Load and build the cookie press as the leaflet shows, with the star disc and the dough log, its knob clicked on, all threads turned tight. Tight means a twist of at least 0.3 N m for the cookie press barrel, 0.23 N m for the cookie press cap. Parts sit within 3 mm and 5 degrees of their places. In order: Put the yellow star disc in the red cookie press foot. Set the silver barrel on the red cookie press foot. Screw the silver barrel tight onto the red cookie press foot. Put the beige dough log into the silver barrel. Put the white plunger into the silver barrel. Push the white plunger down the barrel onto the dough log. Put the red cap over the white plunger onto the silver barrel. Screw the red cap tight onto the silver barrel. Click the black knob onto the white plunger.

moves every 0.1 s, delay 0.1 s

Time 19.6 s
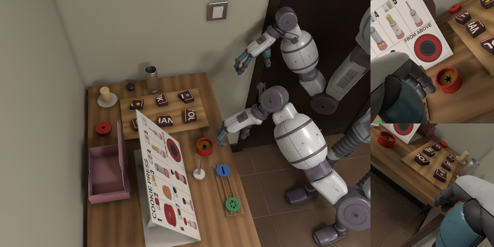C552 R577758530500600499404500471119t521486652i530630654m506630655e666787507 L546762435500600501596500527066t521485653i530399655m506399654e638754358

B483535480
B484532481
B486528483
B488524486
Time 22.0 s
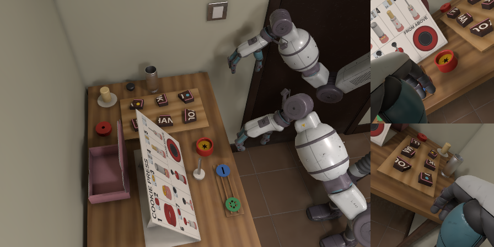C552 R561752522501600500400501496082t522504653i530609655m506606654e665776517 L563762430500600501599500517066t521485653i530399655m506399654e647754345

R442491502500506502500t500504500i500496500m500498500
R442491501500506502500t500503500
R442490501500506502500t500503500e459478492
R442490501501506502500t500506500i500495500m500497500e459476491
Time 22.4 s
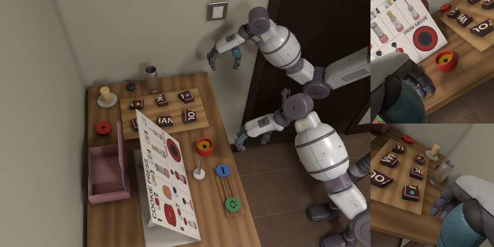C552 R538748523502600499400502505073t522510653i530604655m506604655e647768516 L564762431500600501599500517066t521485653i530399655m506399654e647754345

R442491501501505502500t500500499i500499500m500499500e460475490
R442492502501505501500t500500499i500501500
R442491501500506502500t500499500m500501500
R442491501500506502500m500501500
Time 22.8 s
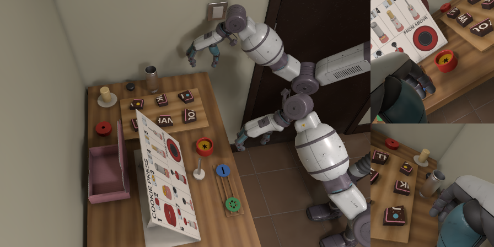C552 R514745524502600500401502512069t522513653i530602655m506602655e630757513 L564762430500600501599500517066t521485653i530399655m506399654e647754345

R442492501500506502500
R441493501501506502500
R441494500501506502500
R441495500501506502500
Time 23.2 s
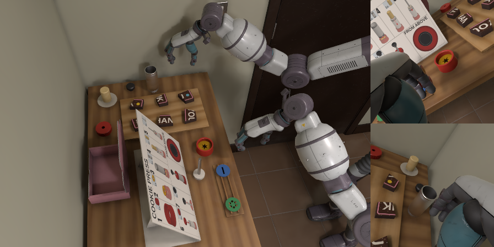C552 R491742524501600499402501521069t522513653i530603655m506603655e614742509 L564762430500600501599500517066t521485653i530399655m506399654e647754345

R442496501500505502500
R445499501500505502500
R449502500501505502500
R462509499501504502500
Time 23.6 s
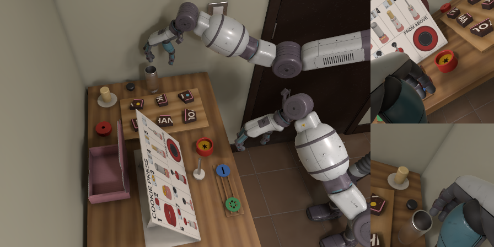C552 R468741525502600499404502529069t522513653i530603655m506603655e600721505 L563762430500600501599500517066t521485653i530399655m506399654e647754345

R477516499
R490518499501501502500
hold
hold
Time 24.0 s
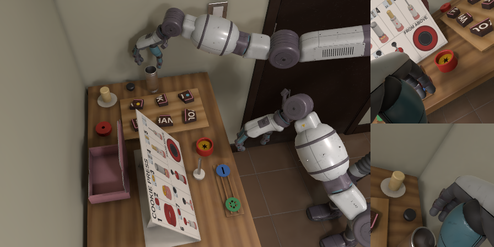C552 R457747525501600500405501533069t522513653i530603655m506603655e594708503 L564762430500600501599499517066t521485653i530399655m506399654e647754345

hold
hold
hold
hold
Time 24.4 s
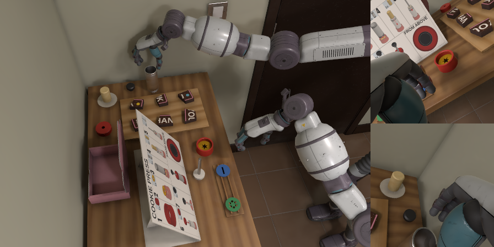C552 R457747525500600500406500533069t522513653i530603655m506603655e594709502 L564762430500600501599500517066t521485653i530399655m506399654e647754345

R499500500
hold
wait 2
R500502500
R504506502
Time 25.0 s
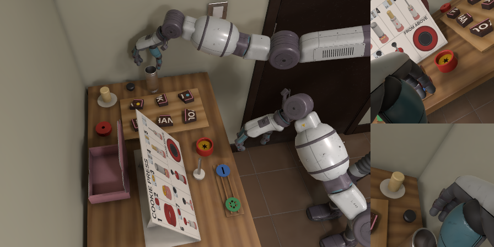C552 R457747525500600500406500533069t522513653i530603655m506603655e594708502 L564762430500600501599500517066t521485653i530399655m506399654e647754345

R508513503t500502500i500499500m500498500
R507522503t500501500m500499500
R503527502t500506500i500496500m500498500
R500526501t500501500i500499500
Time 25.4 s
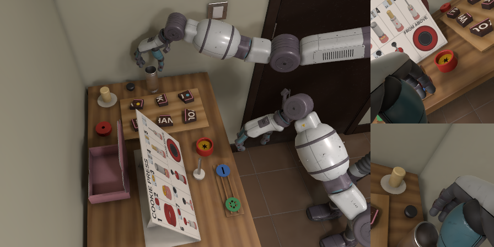C552 R459752525500600500405500533068t522514653i530603655m506602655e596714503 L564762430500600501599500517066t521485653i530399655m506399654e647754345

R500522500t500504500i500496500m500495500
R500512499t500505500i500494500m500492500
R501504500t500509500i500491500m500490500
Rt500511500i500489500m500489500
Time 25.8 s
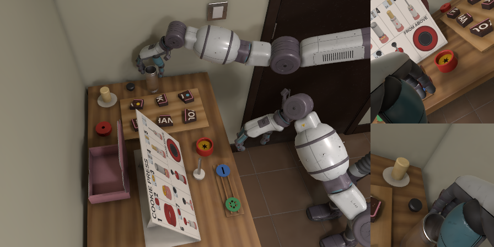C552 R459761526500600500405500533059t522518653i530598655m506597655e597716503 L563762430500600501599500517066t521485653i530399655m506399654e647754345

Rt499503500i500502500m500495500
Rt500505499i500496499m500499499
Rt501514497i500490498m500497498
Rt501523495i500484497m500493497
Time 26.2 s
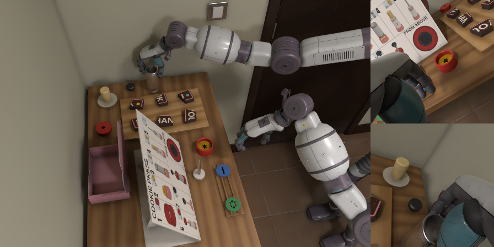C552 R459761526500600500405500533051t522522654i530595655m506592655e597716503 L564762430500600501599500517066t521485653i530399655m506399654e647754345

Rm500492498
Rt501523496i500483497m500490498
hold
Rt502523495
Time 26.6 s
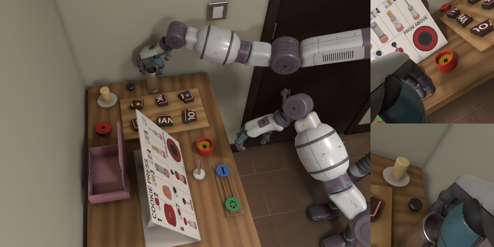C552 R459761526500600500405500533048t521524653i530593655m505591654e597716503 L563762430500600501599500517066t521485653i530399655m506399654e647754345

hold
L500499500500501500500t500501500i500499500m500499500
L499491501497505500500t500504500i500495500m500495500e489485492
L499481501494510499500t500508500i500492500m500492500e477470485
L497466502490517500500t500510500i500490500m500490500e469460486
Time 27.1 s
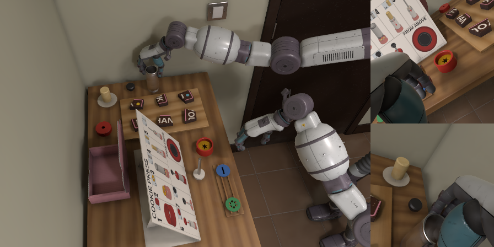C552 R459761526500600500405500533047t522524653i530593655m505591655e597716503 L564761431500600500599500515069t521487653i530398655m506397654e646752344

R500499499 L497459504487523500500t500509500i500491500m500491500e469460491
R500489500 L496452505485526501500m500495500e469458494
R501477499 L496451505485527502500e472457494
R504461495500497500500 L494451505485527504500e475457494
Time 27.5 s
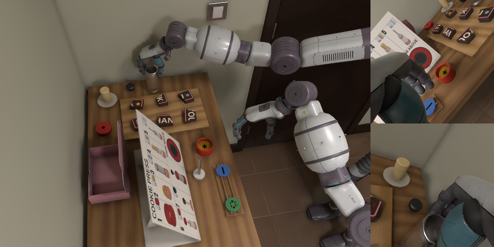C552 R459760525500600500405500533047t522524653i530593655m505591655e597716503 L562745431497598482599500485090t521497653i530386655m506386654e633735339

R509453488500494500500 L490454505486527505500e478458494
R517460475500493500500 L480464508487527506500e482462496
R525474462499493499500 L471479511487527508500e488473498
R530487454499493499500 L468503512488527510500e498494497
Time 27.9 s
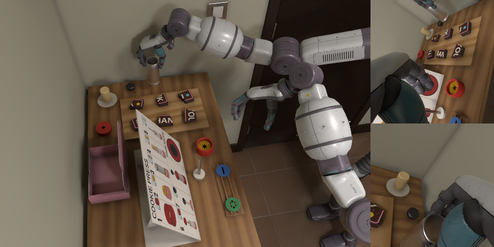C552 R463743521499600501404499527047t522524653i530593655m505591655e598718502 L557727433480592466586500449092t521498653i530386655m506386654e624718337

R531491453500493499500 L471526510489527511500
R532495452500493499500 L479542505491527512500
R532494451500493499500 L487547502492527513500
R533495451499492499500 L493551499494527514500
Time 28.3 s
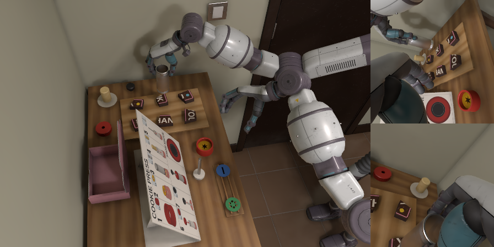C552 R475739502499600501401499517047t522524653i530593655m505591655e605732496 L544733437454581463561499421092t521498653i530386655m506386654e625717334

R533497451499492499500 L496553499495527514500
R532498452499493499500e514520491 L496554498496528515500e526513467
R532499451500493499500e514517498 L496554498497528516500e525509469
R532499452500493498500e513516495 L496554496499527516500
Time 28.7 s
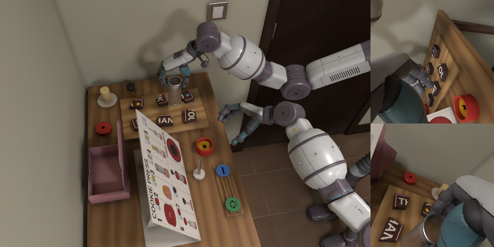C552 R488737483499600500400499507047t522524653i530593655m505591655e611742491 L540752438428566479527499404092t521498653i530386655m506386654e634724322

R532499452499492498500e511514498 L497551497500526514500
R532500451499492499500e510512502 L492539497501517509500
R532500452499492499500e511511497 L486522499501508504500
R532502452499493499500e510510497 L490511502
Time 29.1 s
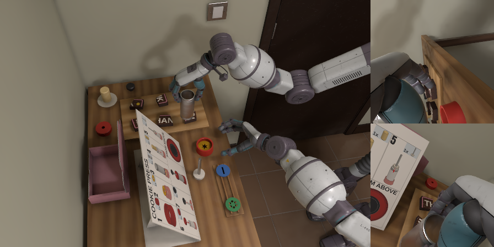C552 R501737463499600501400499496047t522524653i530593655m505591655e616749491 L537771437414550504495499400092t521498653i530386655m506386654e640725314

R531505453499493499500e508509501
R530513455500493499500e511512499
R526520461500493499500
R516525475499495499500
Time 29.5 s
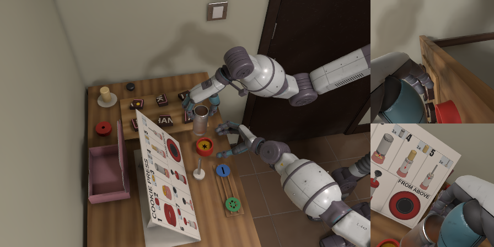C552 R514739445499600501401499487047t522524653i530593655m505591655e621753490 L534773438413550506493500400092t521498653i530386655m506386654e639725315

R506525490499497499500 L500501500
R501517499
hold
hold
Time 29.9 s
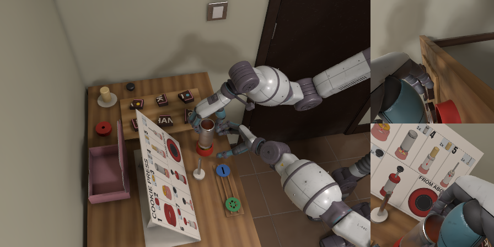C552 R518748438500600500402500481047t522524653i531593655m505591655e626758489 L534773438414550506493500400092t521498653i530386655m506386654e639724315

hold
hold
hold
Rt503524495i498484497m501491497
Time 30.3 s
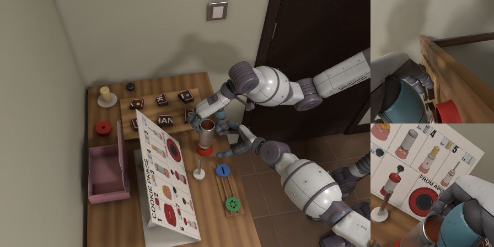C552 R518748438500600500402500482047t522524653i531593655m505591655e626758489 L534773438414550506493500400092t521498653i530386655m506386654e639724315

R500499501 L500500500
hold
hold
hold
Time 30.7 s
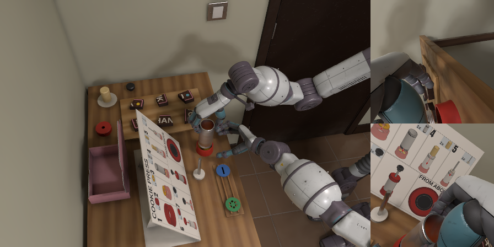C552 R518748438500600500402500482047t523523653i529593655m506591654e626758489 L534773438414550506493500400092t521498653i530386655m506386654e639724315

R499504502500500499500t501525495i500482497 L492503501
R498509503500500498500 L484506502
R498508503t501526494 L476511503
R498503501 L473513504t500499500m500502500
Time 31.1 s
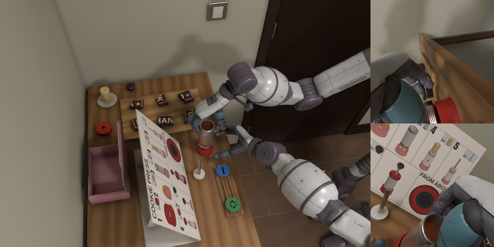C552 R518751439502600500402502482047t523523653i530593655m506591654e626758489 L530775438414550506493500400092t521498653i530386655m506386654e638724317

L475512503t500495500i500504500m500505500
L481510502t500492500i500507500m500509500
L490507500t500490500i500510500m500510500
Lt500489500i500511500m500511500
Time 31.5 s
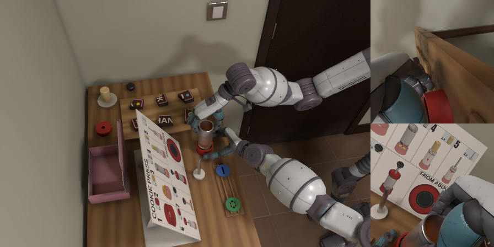C552 R518751439502600500402502482047t522523653i530593655m506591654e626758489 L520780439414550506493500400077t521491653i530392655m506395654e632722324

Lt500490500i500511500m500511500
Lt500498500i500504500m500505500
Lt500498500m500501500
Lt501487499i499507499m500503499
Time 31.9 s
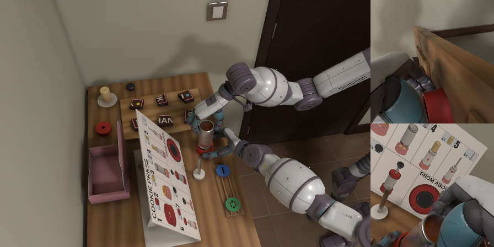C552 R518751439502600500402502482047t522523653i530593655m506591654e626758489 L520780439414550506493500400065t522486653i530400655m506401655e632722324

Lt501476497i499513498m500506498
Lt501474496i499515498m500508498
Lt501473496i500517498m500511498
Lt502473496i500518498
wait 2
R501499500499500500500
hold
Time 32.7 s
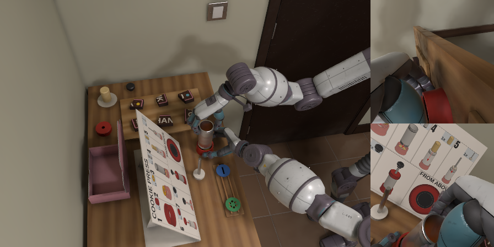C552 R518751439502600500402502482047t522523653i530593655m506591654e626758489 L520780439414550506493500400063t521484653i529401655m505401654e632722324

R501501500499500500500
R500503500
R500507500
R500509500
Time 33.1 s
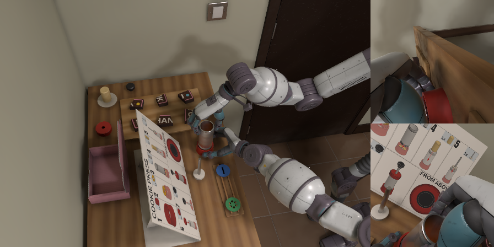C552 R518752439502600499402502482047t522523653i530593655m506591654e627759489 L520780439414550506493500400063t521484653i529401655m505401654e632722324

R501507500t500526494i499482496m501491498
hold
hold
R500500500500508500500t501526494e497496509
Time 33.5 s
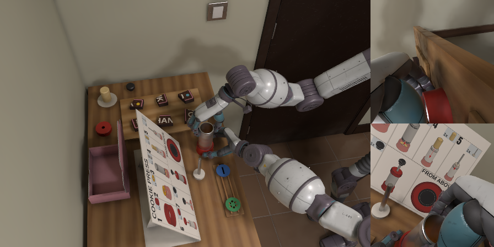C552 R518754439502600499402501482047t522523653i529593655m506591654e628760490 L520780439414550506493500400063t521484653i529401655m505401654e632722324

R500500501500518500500e496496507
R500500502500528499500e495496498
R500500501499535499500e492495492
R500500501500539500500e487489495
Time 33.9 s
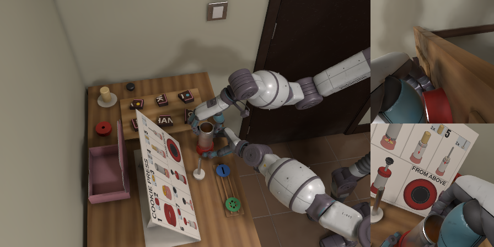C552 R518754439501600498400502504047t521523653i529592655m506591655e627759491 L520780439414550506493500400063t521484653i530401655m505401654e632721324

R500500501500539500500e486488490
R499500502500533499500
R500501501500525499500t501520496i499487497m501493498
R500501500501514500500t500507499i500496499m500498499
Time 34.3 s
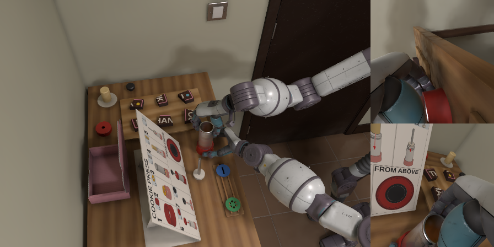C552 R518754440500600497416502553047t521523653i529592655m506591655e623755486 L520780439414550506493500400063t520484653i530401655m505401655e632721324

R500501500501505500500t501500500i500501500m500501500
Rt500499500
R500501501500497500500i500501500m500501500
R500501500500488500500i500501500m500501500
